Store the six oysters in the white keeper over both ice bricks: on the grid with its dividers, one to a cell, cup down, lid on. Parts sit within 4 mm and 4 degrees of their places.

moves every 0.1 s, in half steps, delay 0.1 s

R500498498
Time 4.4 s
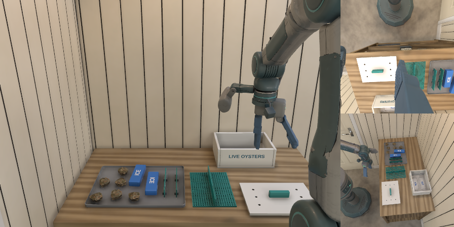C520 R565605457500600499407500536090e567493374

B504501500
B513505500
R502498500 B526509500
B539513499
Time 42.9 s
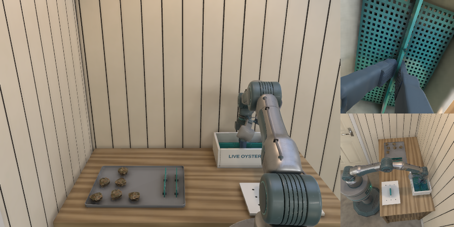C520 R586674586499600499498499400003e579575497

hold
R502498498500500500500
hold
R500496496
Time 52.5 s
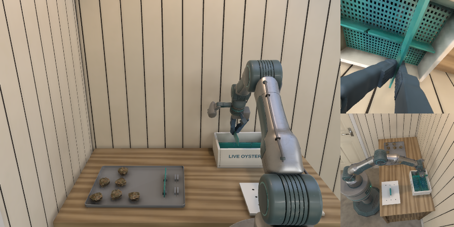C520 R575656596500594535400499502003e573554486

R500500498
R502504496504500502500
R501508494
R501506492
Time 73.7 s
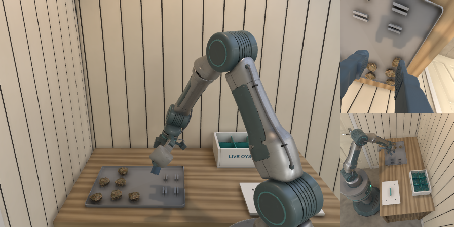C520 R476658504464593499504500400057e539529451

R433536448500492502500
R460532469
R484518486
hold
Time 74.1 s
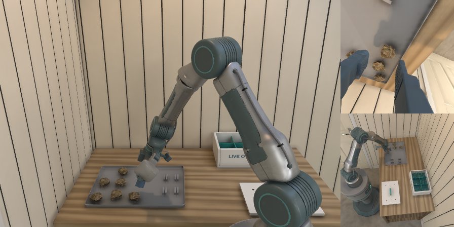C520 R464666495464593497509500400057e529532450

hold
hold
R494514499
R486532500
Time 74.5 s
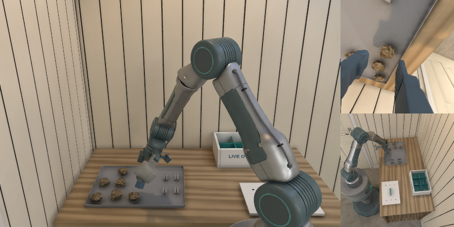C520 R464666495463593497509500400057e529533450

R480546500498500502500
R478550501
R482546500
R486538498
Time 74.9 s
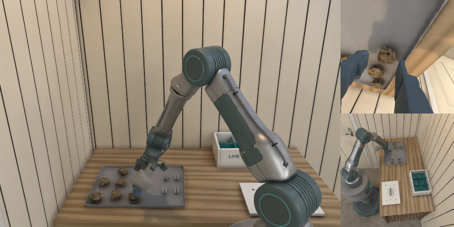C520 R459677495462593496509499400057e523539455

R490528499
R492522499
R496514498
R498504498
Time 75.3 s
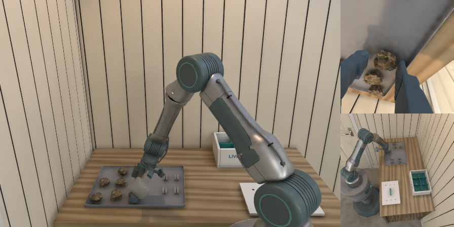C520 R457683495462593496509499400057e519544458

hold
hold
R502498498502500500480
hold
R500498496500500500500
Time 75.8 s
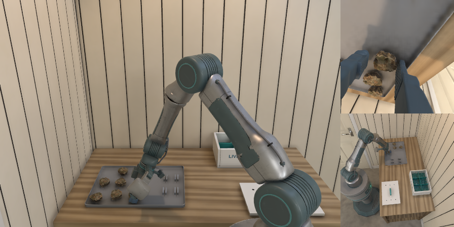C520 R457684496462593496509500400057e518545459

hold
hold
R502498498
hold
R502498498500500500490
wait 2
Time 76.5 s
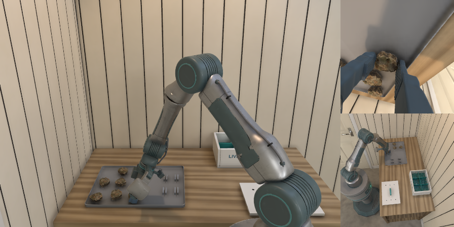C520 R457684495462593496509500400044e518545458

hold
hold
hold
R502480498
R504462500
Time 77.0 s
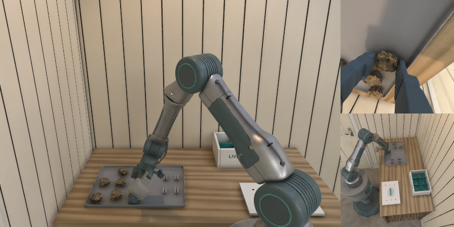C520 R457684495462593496509499400044e518545459

R515440508
R529426521
R554424544500502500500
R576432563
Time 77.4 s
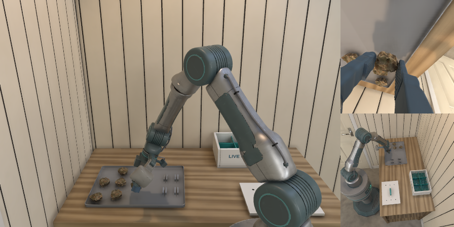C520 R461671499462592496509500400044e524538455

R590444576500502500500
R592454581
R594462581502504498500
R594468581
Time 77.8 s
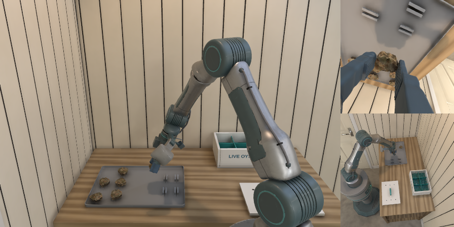C520 R479660516462592496507499400044e537534458

R597472583502504498500
R597474585502504500500
R597478585502504500500
R597482583500504498500
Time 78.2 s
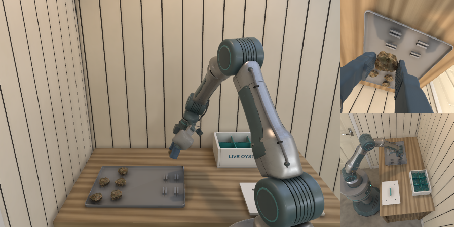C520 R500654535462592498505500400044e548534464

R597484583500504498500
R599486585502504500500
R599488585502504500500
R599488583502504500500
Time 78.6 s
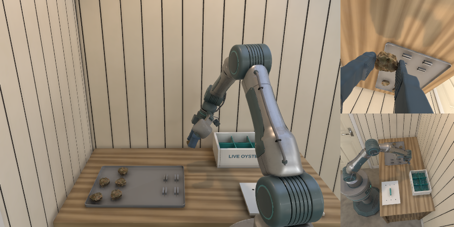C520 R521651554462592498502499400044e557540473

R597492583502504498500
R597494585502504500500
R597498585502504500500
R599502583
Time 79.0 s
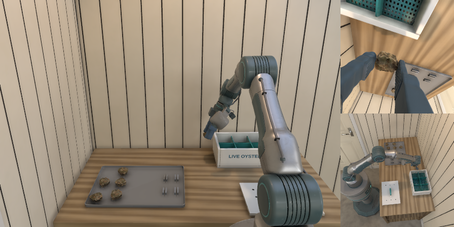C520 R542650572462592499500499400044e567551483

R594510579
R586516574502502500500
R561522553
R536522530
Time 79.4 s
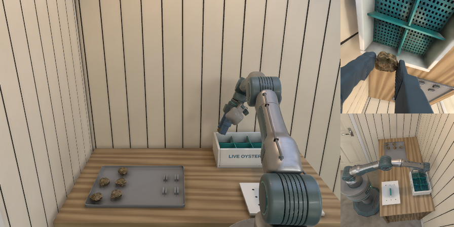C520 R561653590462592500498499400044e577570495

R515512510
hold
hold
hold
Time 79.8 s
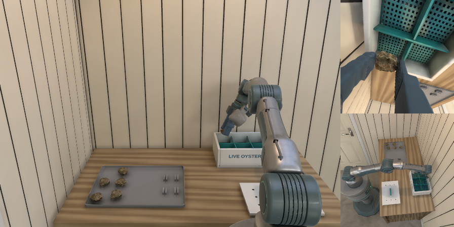C520 R564656592462592501498500400044e580578498

hold
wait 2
R499496494
hold
R500496496
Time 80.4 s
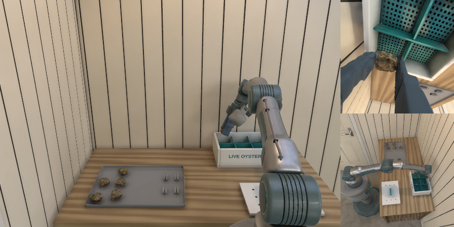C520 R564656592462592501498500400044e580578498

hold
hold
R502514498
R502532498502500498500
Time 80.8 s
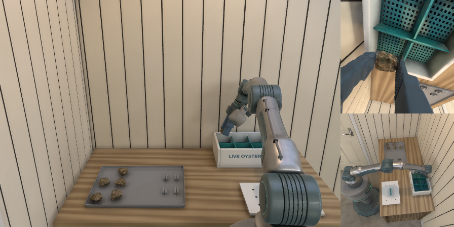C520 R563656592462592501498500400044e579578498

R502542500
R502538498
R502538498
R502534496
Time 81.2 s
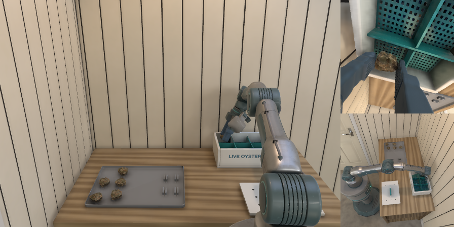C520 R564666593463593501498500400044e579582499

R501528494
R501524494
R501514494
R502506496500500500510
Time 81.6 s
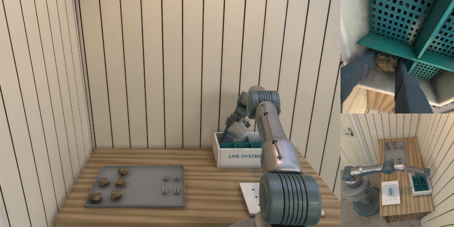C520 R564672592463593501498500400044e579584500

R502498496500500500503
hold
R500496500
hold
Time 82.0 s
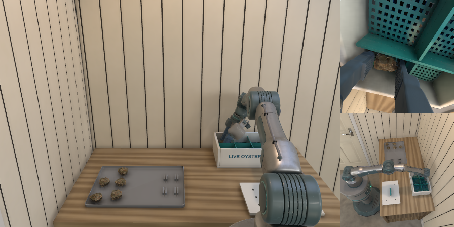C520 R564673592463593501498500400047e580585500

hold
hold
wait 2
R502478496
R502458496
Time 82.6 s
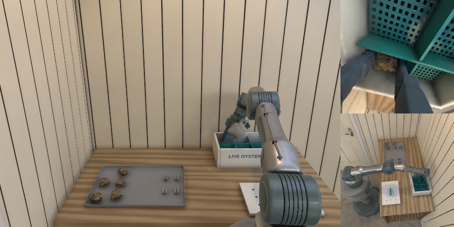C520 R564673592463593501498500400047e579585500

R501440494
R497432492
R484424486500502500500
R465424476498504498500
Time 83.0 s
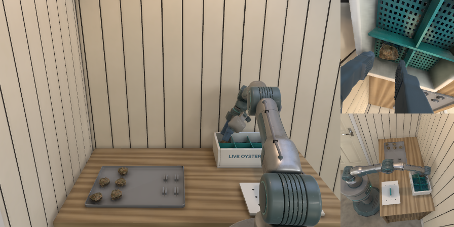C520 R564662592463593501498500400047e579579499

R432434458498510496500
R404450443495514495503
R391466433495516493500
R389480431495520491504
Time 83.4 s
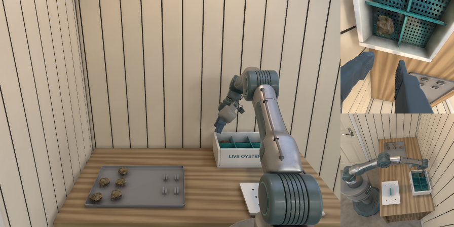C520 R550649584465594502491499400047e571562491

R389490433495522491500
R389494433495524493500
R389498433497526492500
R389500433499528492503
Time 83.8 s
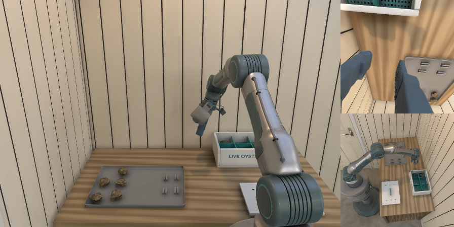C520 R526647570473596504475497403051e558548480

R389504433499528494500
R389508435502528496500
R389510435502530498500
R387510435504530500503
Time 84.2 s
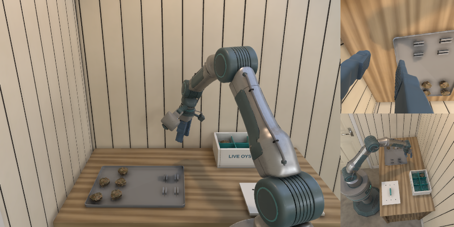C520 R502648556480597509455499411054e545541470

R387514435504528502500
R387514435504526503500
R389516435505526505500
R389520435505524507500
